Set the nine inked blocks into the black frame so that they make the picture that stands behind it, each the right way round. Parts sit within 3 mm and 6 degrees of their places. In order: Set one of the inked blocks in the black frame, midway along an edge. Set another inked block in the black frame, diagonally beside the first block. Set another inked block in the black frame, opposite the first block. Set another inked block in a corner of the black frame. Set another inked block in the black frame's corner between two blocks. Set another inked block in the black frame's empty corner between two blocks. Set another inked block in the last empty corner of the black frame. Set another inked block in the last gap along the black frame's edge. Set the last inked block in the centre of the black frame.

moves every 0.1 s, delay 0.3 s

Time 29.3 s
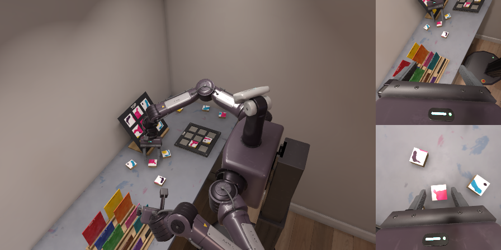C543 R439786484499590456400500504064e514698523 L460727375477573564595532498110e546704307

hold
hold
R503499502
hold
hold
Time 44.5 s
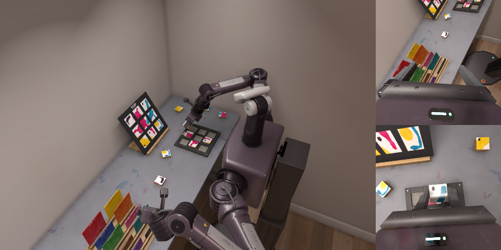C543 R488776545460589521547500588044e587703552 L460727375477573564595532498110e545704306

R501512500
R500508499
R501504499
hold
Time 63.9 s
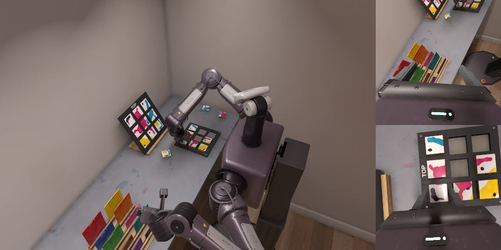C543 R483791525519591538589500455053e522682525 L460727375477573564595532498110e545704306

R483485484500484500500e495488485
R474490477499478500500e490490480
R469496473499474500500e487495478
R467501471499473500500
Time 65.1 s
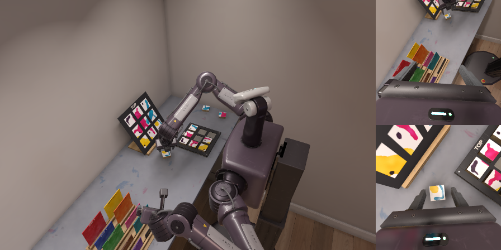C543 R457785503490591540597499526064e513677509 L460727375477573564595532498110e545704306

hold
hold
R502508500
R502516500e494517506
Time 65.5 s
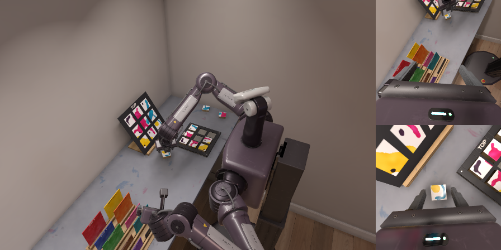C543 R457786502489591539596500527064e513677508 L460727375477573564595532498110e545704306

R501517501
R501513501
R501507500
hold
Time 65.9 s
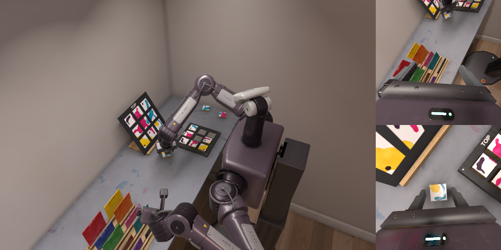C543 R457791502489591539596500527064e512681509 L460727375477573564595532498110e545704306

hold
R502499501499500500460
R501499501499500500460
R501499501500500500460
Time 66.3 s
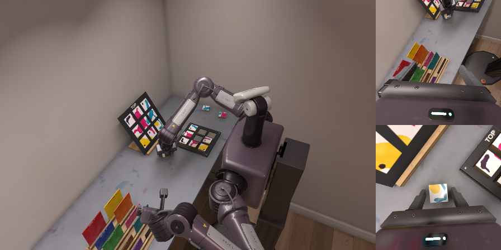C543 R457793502489591539596499527064e510684510 L460727375477573564595532498110e546704306

hold
hold
R501499500500500500460
R501500500500500500490
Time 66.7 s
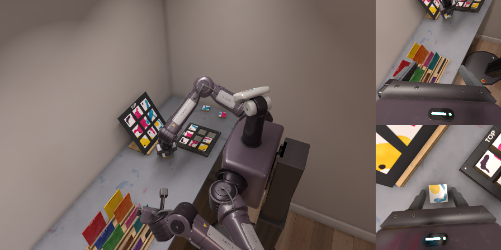C543 R457793502490592539596499527060e511684510 L460727375477573564595532498110e546704306

R502500500500500501490
R502499501500500501490
R502494501500499500500
R504487502500498500500
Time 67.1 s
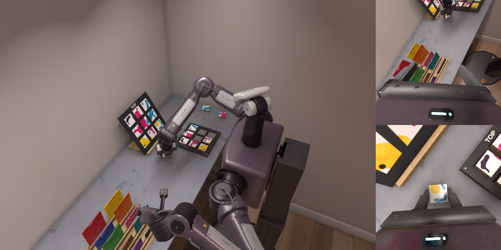C543 R457793502490591539596499527045e511684510 L460727375477573564595532498110e546704306

R512480506500494500500
R521475512500490500500
R531474518500488500500
R538477521500488500500e541485537
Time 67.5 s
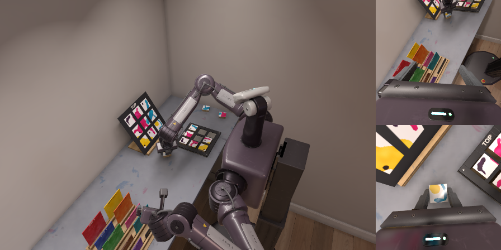C543 R458790503488591539595500530045e512682511 L460727375477573564595532498110e546704306

R542484523500487500500e546499545
R543491525500486499500e550507545
R544496525500486499500e554509539
R545499525500487500500e561518538
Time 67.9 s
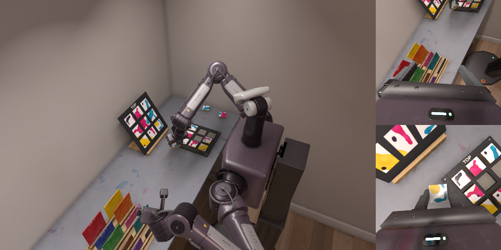C543 R472779511481591536588500547045e527673524 L460727375477573564595532498110e546704306

R545500524500487500500e570524535
R545500524500487500500e576528526
R540499522500488500500
R535500519500489500500
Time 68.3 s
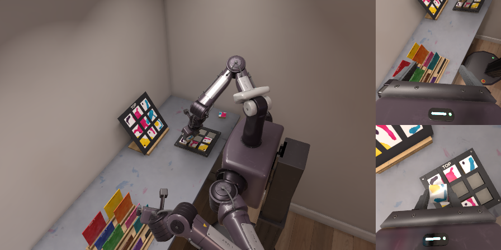C543 R491778522474591531576500565045e552678543 L460727375477573564595532498110e545704306

R532501517500490499500
R530502515500490499500
R529502514500490500500e556569479
R527504514500491500500e548558473
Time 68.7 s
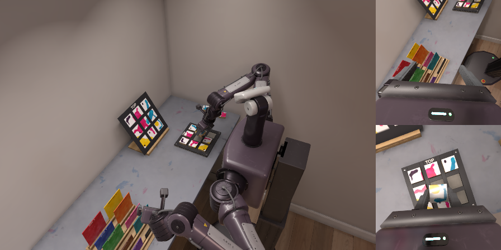C543 R506778530469591526565500576045e586693551 L460727375477573564595532498110e545704306

R526509513501490500500e540542468
R519512510501491500500e531526472
R510514505e518508484
R504513501e508496494
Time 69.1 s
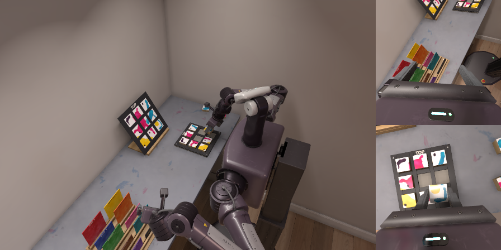C543 R520780537465592520551500586045e612722542 L460727376477573564595532498110e545704306

R501510500500499500500e504494498
R500506500e502496499
R501502500500500500500
hold
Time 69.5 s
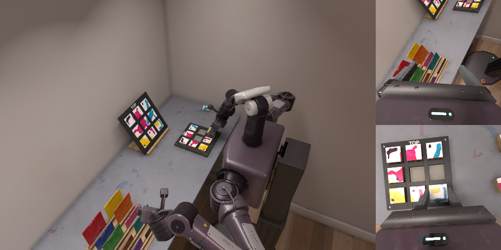C543 R524785539464592519545500589045e621727534 L460727375477573564595532498110e545703306

hold
R500499499
hold
R500501499
R500505499
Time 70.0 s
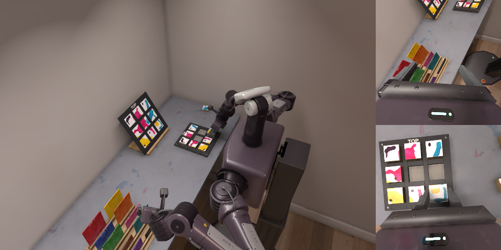C543 R524787539464592518545500589045e622726534 L460727375477573564595532498110e545704306

R500508499e500492502
R500508499
R500507499
R500505500e501494501
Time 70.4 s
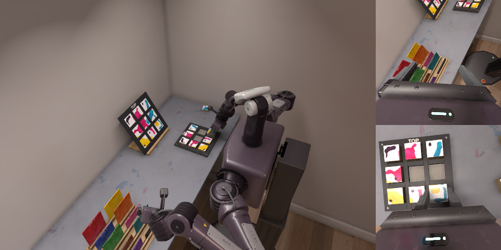C543 R524788539464592518545500589045e621726534 L460727375477573564595532498110e545704306

R501504500
hold
hold
R501500499500500500510
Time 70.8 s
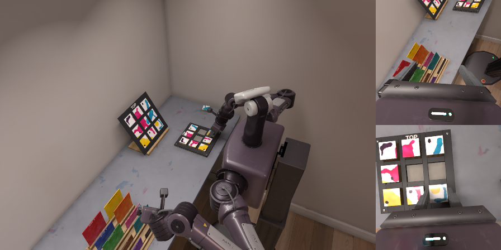C543 R523791539464592518545500589045e621723535 L460727375477573564595532498110e545704306

R501500499500500500508
hold
hold
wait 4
R500500500
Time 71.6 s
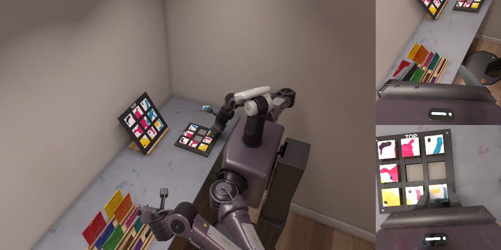C543 R524791539464591519545499589045e621722535 L460727375477573564595532498110e545704306

hold
R501497500
R501493500
R501488501e499496501
R500482503500502500500e497493504
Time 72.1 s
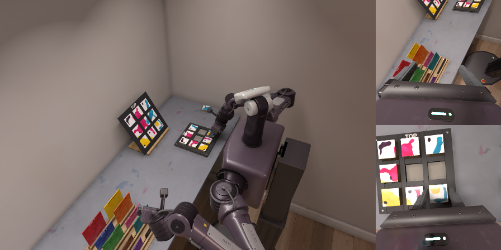C543 R523792539464592518545500589053e621722535 L460727375477573564595532498110e545704306

R499480509500506500511e494491507
R498482521500513500500e490489510
R498486533500520500500
R497492542500525500500
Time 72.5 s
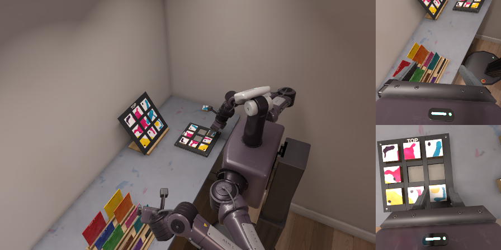C543 R524787540464592519546500589053e621721536 L460727375477573564595532498110e545703306

R497497546500527500500
R497499547500528500500
R498499547501528500500
R499499547501528500500
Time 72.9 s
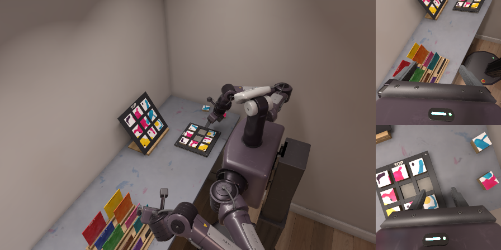C543 R522781553471592528569500572064e615716541 L460727375477573564595532498110e545704306

R498499546501528500500
R498500546501528500500
R498502545500527500500e465486509
R498504544500527500500e462486509
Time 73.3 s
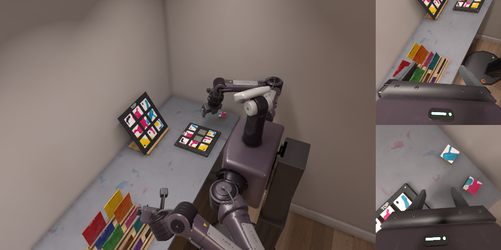C543 R521781574485592537593500537064e604711547 L460727376477573564595532498110e545704306

R499505539501524500500
R500509528501518500500
R500508518501512500500
R501506508501506500500
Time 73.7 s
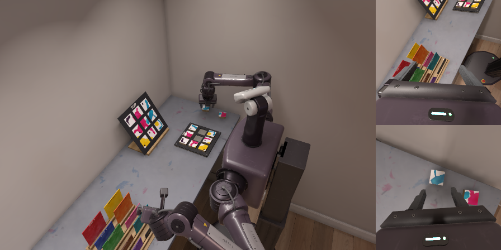C543 R520782595502592540600500495064e588706552 L460727376477573564595532498110e545704306

R501503501
R501501499500500500500
hold
hold
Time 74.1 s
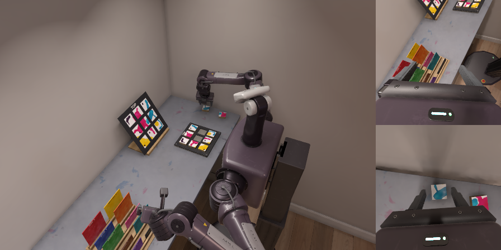C543 R519785604510591539597500475064e579705553 L460727376477573564595532498110e545704306

hold
hold
R501499498
R501499497
R500499498
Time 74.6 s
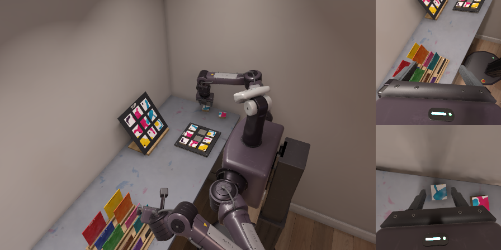C543 R520786604510591539597500475064e579705553 L460727376477573564595532498110e545704306

hold
hold
hold
R501507500
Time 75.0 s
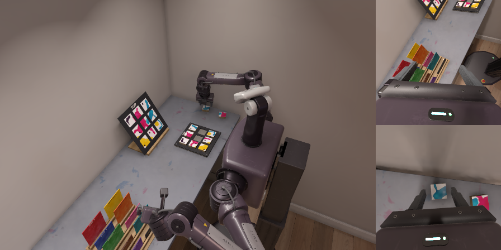C543 R519786604510591539597500475064e579705553 L460727376477573564595532498110e545704306

R501515501
R501517500
R501513499500500500460
R501507499500500500460
R501501499500500501460
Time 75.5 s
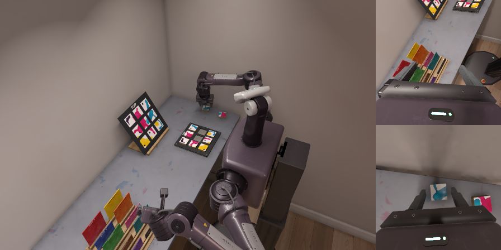C543 R520789604510591539597500475064e578706553 L460727376477573564595532498110e545704306

hold
R500498500501500500460
R500499500501500500490
R500499499500500500490
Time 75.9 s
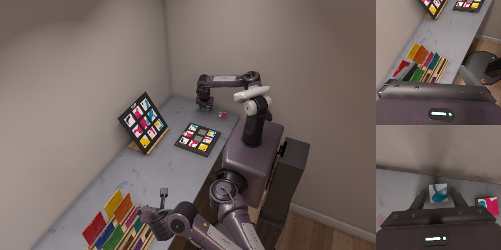C543 R520794604511591539597500475062e578707553 L460727376477573564595532498110e545704306

R501493496500501500490
R500487492500502500500
R500484482500505500500
R500484471500508500500
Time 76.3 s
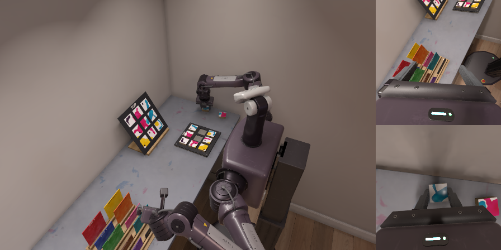C543 R519793604510591539597500475045e578707553 L460727376477573564595532498110e545704306

R498483465500510500500e490483499
R497484461499513500500e482464496
R498484457499516500500e475458493
R499486454500520499500e471461490
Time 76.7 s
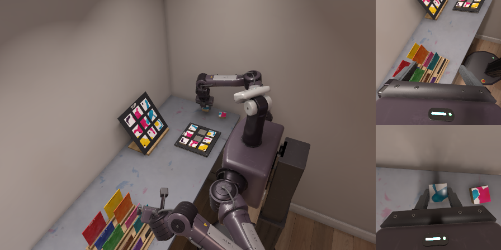C543 R519787597513591539595501468045e579705553 L460727376477573564595532498110e545704306

R499490450500525499500e465465487
R499494452499528499500e464472486
R498497460499529500500e468481487
R497499469499530500500e473490490
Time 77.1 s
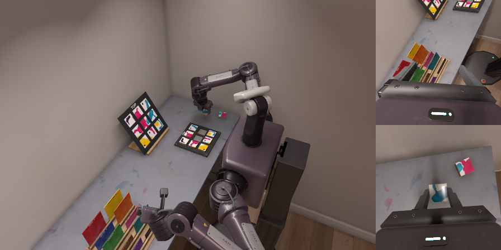C543 R518782581520591535587501450045e570690551 L460727376477573564595532498110e545704306

R497500477499530500500e478496492
R498500483500530500500e482498494
R498500487500529500500e486500496
R497500489500529500500e489502497
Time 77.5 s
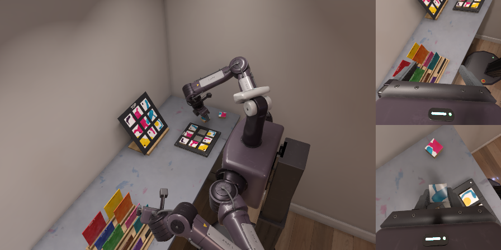C543 R516779561534591522554500416045e557681545 L460727375477573564595532498110e545704306

R497500490500529500500e492503498
R496500488500529500500e496504500
R495500485499529501500e498504501
R496503484499526501500e501505503
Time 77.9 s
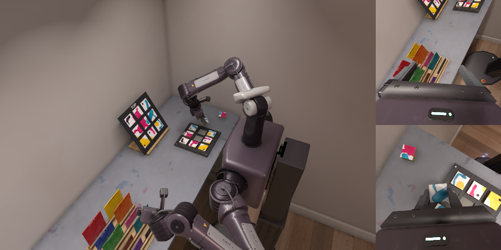C543 R515779554541591505511500401045e550680543 L460727375477573564595532498110e545704306

R497507484500521500500
R498510486500515500500
R500512492500508500500
R501511497
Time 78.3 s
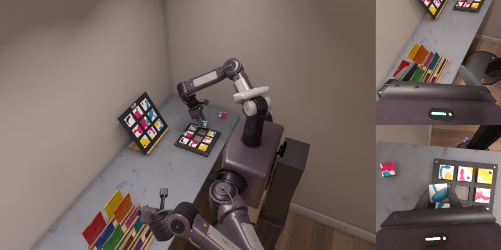C543 R512780548539591487469500405045e550682544 L460727375477573564595532498110e545704306

R500508500
R500505500
hold
hold
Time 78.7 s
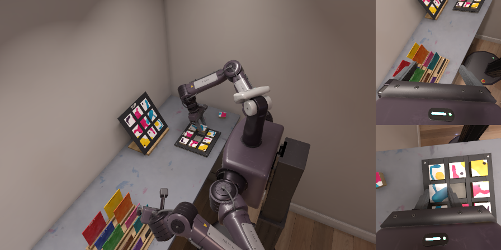C543 R512785544537591482455500411045e550686546 L460727375477573564595532498110e545704306

hold
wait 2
R502500501
hold
hold
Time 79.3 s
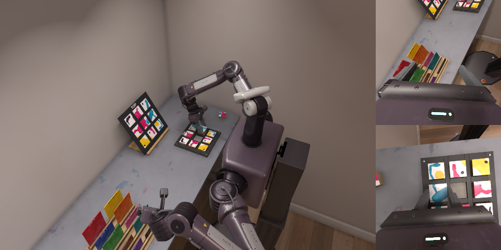C543 R511786544537591482455500411045e550686546 L460727375477573564595532498110e545704306

hold
R501503500
R501507500
R500509500
R500508500
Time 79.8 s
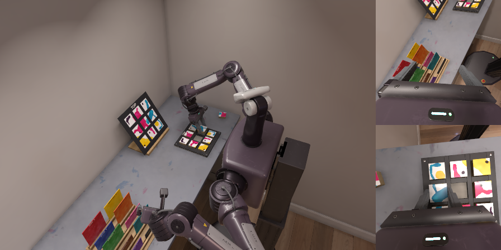C543 R512787545537591482455500411045e550686546 L460727375477573564595532498110e545704306

R501506500
R501504500
R501502500
hold
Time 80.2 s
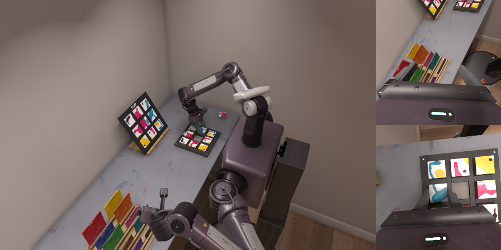C543 R511790545537591482455500411045e549688546 L460727375477573564595532498110e545704306

hold
R501500500500500500510
R501500500500500500508
hold
hold
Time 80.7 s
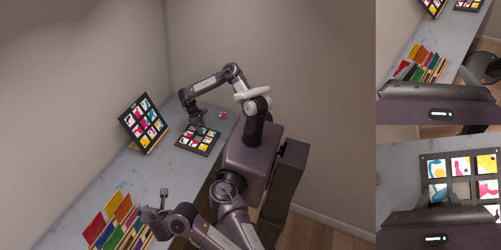C543 R512791545537591482455500411045e549689546 L460727375477573564595532498110e545704306

hold
R501495499
R501490499
R500485499500498500500
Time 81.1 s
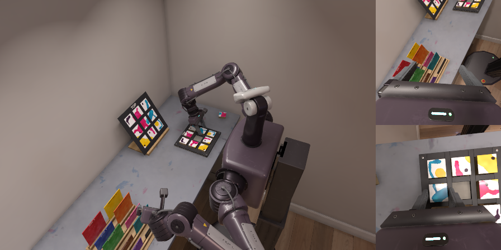C543 R512792545537591482455500411053e549689546 L460727375477573564595532498110e545704306

R499481498500494500511e496487494
R494477496500487499500
R490475493499480498500
R487475490499475497500e474477476
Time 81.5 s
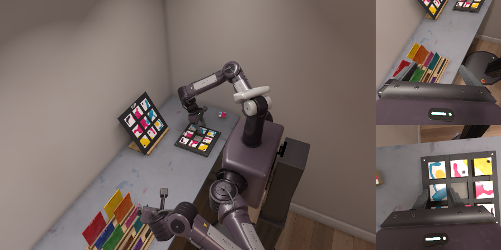C543 R511787545537591483457500410053e550687546 L460727375477573564595532498110e545704306

R486476490500473497500e473475472
R486478491500472497500e477480474
R488480492500474498500e482484478
R491486494500481499500
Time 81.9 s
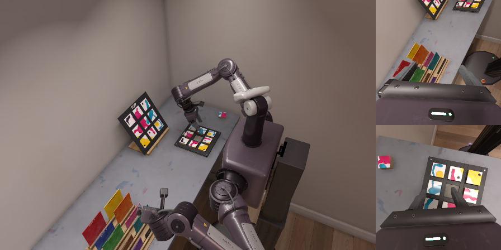C543 R506776542544590495488500401064e542679539 L460727376477573564595532498110e545704306

R495491497500488499500
R499496499
R500499500500499500500
R501500501
